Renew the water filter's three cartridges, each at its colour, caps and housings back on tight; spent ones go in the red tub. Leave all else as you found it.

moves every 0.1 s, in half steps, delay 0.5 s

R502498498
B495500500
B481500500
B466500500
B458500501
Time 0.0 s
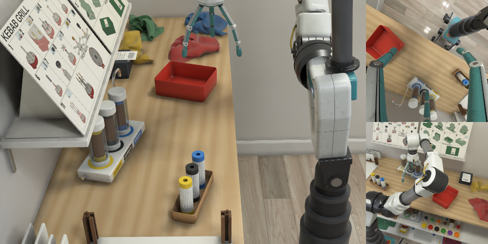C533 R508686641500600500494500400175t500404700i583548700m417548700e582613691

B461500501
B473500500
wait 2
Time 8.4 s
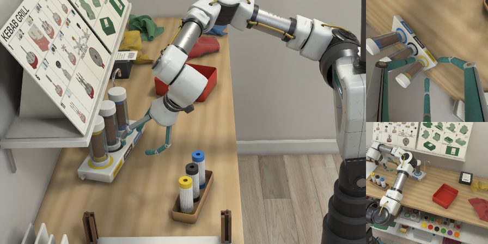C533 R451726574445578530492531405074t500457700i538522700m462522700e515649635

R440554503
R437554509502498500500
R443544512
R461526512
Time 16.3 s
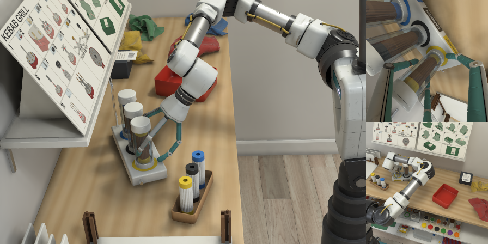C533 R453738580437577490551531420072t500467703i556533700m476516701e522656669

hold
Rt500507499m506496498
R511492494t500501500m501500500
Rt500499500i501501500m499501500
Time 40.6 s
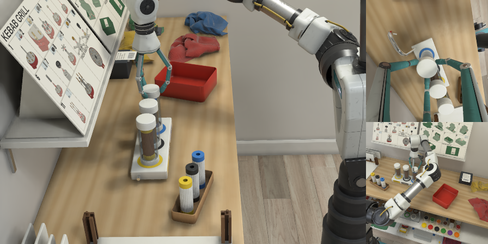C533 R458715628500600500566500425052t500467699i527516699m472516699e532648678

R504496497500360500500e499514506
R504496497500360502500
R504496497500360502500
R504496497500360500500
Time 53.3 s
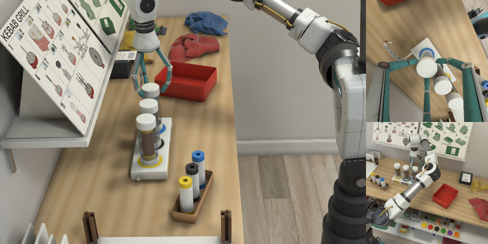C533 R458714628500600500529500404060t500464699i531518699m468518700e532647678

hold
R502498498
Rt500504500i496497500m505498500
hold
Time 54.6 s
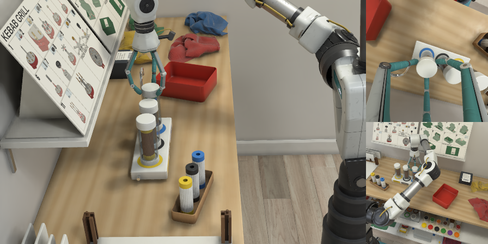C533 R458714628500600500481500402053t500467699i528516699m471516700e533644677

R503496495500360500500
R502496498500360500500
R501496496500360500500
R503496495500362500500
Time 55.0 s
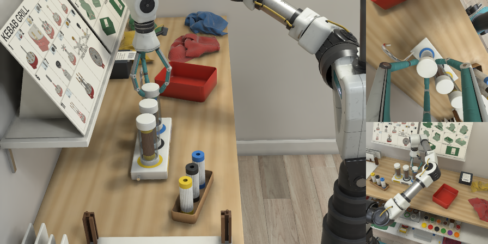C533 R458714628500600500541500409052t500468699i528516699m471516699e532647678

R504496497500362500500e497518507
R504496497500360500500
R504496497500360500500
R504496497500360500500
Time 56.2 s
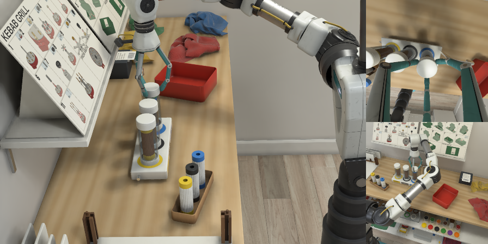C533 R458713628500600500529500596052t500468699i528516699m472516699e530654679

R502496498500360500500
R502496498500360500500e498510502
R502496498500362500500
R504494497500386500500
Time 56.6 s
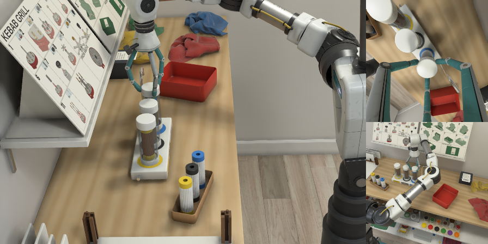C533 R458713628500600500452500587052t500468699i528516699m472517699e529656680

R504492497500428500500i482490495m517490495
R502492498
R502492498
hold
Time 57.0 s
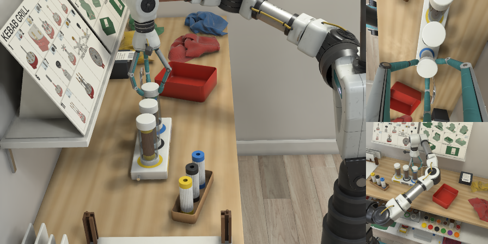C533 R458713628500600500403500525052t500468699i529516699m472517699e528658680

hold
Ri481491495
hold
R502494498
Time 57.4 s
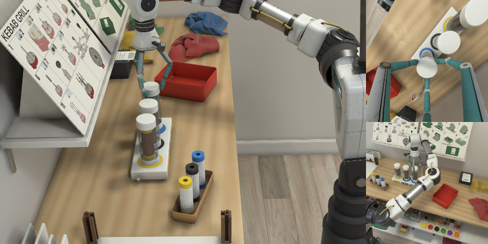C533 R458713628500600500401500484052t500468699i529516699m472517699e528658680

R502472498
R504448497
R504422497500504500500
R503410495502508500500
R501402496502512500500
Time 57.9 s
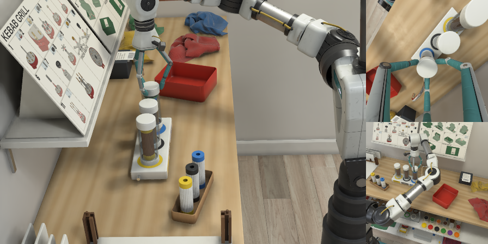C533 R458712628500600500401500484052t500468699i528516699m472517699e528658680

R503400495500512500500
R504396497500514500500
R506396497500514500500e507444463
R518410495502514500500e518442473
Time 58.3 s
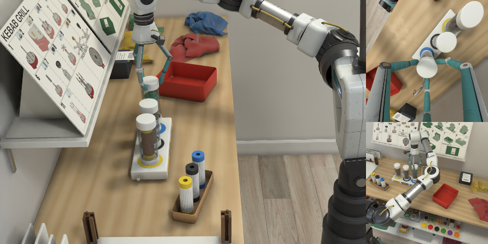C533 R458706628500600500401500485052t500468699i528516699m472517699e528656679

R537428493502514502500e530448496
R574456492502514502500e547460532
R602482492500514500500e559476560
R616518490500512500500e562498578
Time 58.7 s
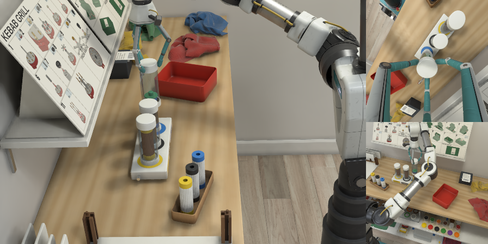C533 R458690628500600500400500491052t500468699i528516699m472517699e528648673

R612550490498512498500e554518579
R589584489500514498500
R565608491500514498500
R545622492500514498500
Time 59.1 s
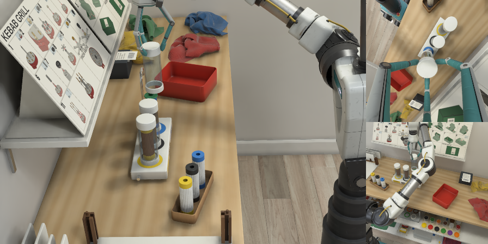C533 R463677627500600501400500500052t500468699i528516699m472517699e533639672

R531626494498512498500e508556545
R520628495e503554536
R512626496e500550528
R506612497500502500500
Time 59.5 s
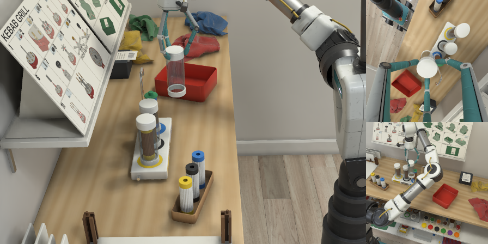C533 R481684626499600501400499507052t500468699i528516699m472517699e542639684

R502590498
R502562498
R504540497
R502520498
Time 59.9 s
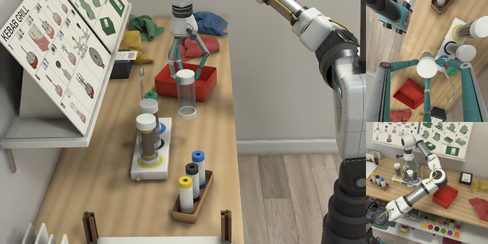C533 R487705626500600500401500515052t500468699i528516699m472517699e544648692

R502508498
hold
hold
Rt500509498i486493497m514493497
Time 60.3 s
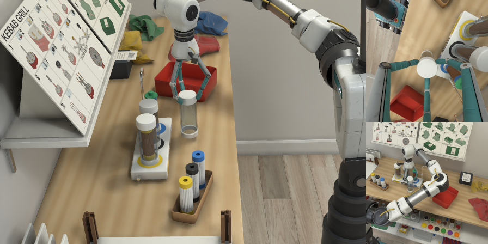C533 R487722626500600501401500515052t500468699i528516699m472517699e543654694

Rt500503499i495497499m505498499
Rt500499500i501500500m499500500
Rt500499500i501501500m499501500
Rt500498500i501501500m499501500
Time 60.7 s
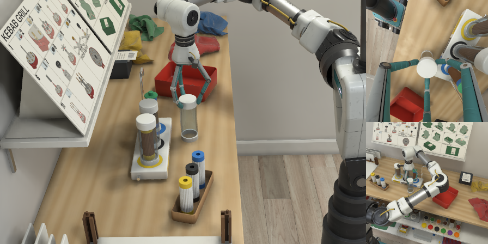C533 R487725626500600500401500515054t500468698i529517699m471517699e542656695

Rt500498500i502501500m498501500
hold
R502496498
R502494498t500499500
R502482498
R504468497t500498501
R504458497i501501500
R502456498
R502468498
hold
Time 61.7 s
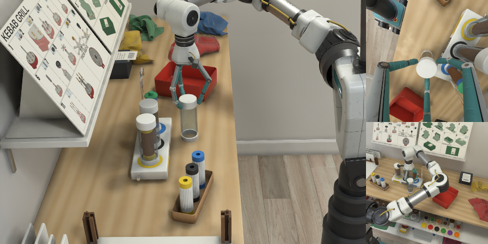C533 R487725626500600500401500515060t500465699i531518699m468519699e542656695

hold
hold
hold
R494480499t500506500i496497500m505497500
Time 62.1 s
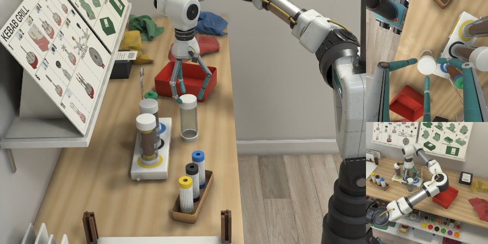C533 R487719626500600500401500515062t500463700i532519699m468519699e543654695

R482462499t500511500i491495500m509494500
R452444501500498500500t500512500i490494500m510494500e484478474
R422438505t500512500i490494500m510494500e470476458
R394444507t500505500i496498500m504498500e456480444
R382460509t500504500i496498500m504498500e447492437
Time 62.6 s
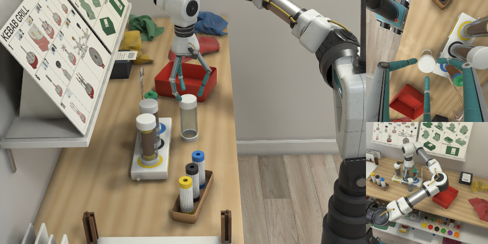C533 R487717626500600500401500515062t500463700i532519699m468519699e543653694

R390500508t500503499i497498499m504498499e447506443
R410536507t500508497i491495497m509495497
R444556504t500501500i500500501m501500500
R472556502500498502500t500497501i502501501m497502501
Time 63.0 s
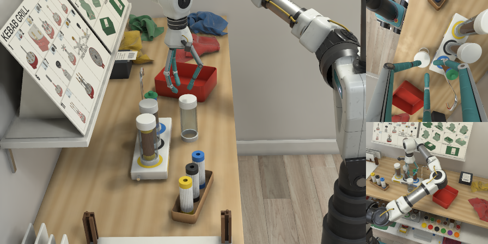C533 R480710626500600500401500515035t500477700i521512699m479512699e541650690

R494540499i503502502
R502526498
R504512497500500502500
R502504498
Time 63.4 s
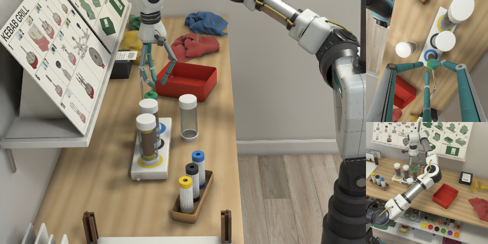C533 R462708627501600500401501515021t500484698i515509698m486508698e532650680

hold
hold
Rm500500501
hold
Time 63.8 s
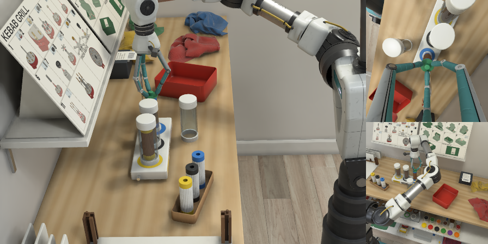C533 R458716628500600500401500514026t500481699i517510700m483510699e530654680

Ri501500501m500500501
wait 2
Rt500504500i496498500m504498500
hold
Rt500504500i495498500m504498500
Rt500504500i496498500m504498500
Rt500501500i498499500m502499500
Rt500505499i493496498m507496498
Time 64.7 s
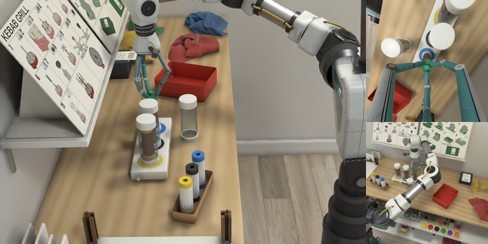C533 R458716628500600500401500514025t500481699i516509699m484509699e530654680

Rt500508497i489493496m511493496
Rt500510496i488493495m512493495
R504494497
R504478497
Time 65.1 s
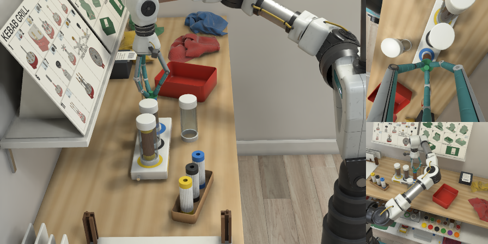C533 R458716628500600500401500514015t500486699i512507699m488507699e530654680

R504456497
R504436497
R513424478500502500500
R531420445500506500500
R548434410500510500500e499460468
R561456388502514500500
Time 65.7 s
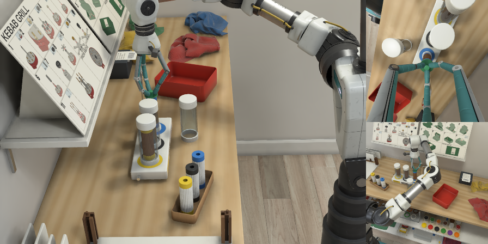C533 R458715628500600500401500514011t500488698i510506699m490506698e530653680

R566482380502514500500
R567504377500514500500
R567518377500514500500
R568526379498514500500e482492462
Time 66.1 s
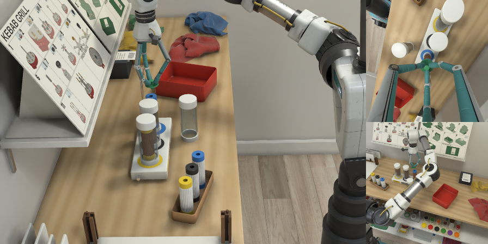C533 R460703623500600500401500516011t500488698i510506699m490506698e530649677

R568530379498514498500e479492452
R566534380498514498500e479492449
R566536380500514498500
R566538380500514500500
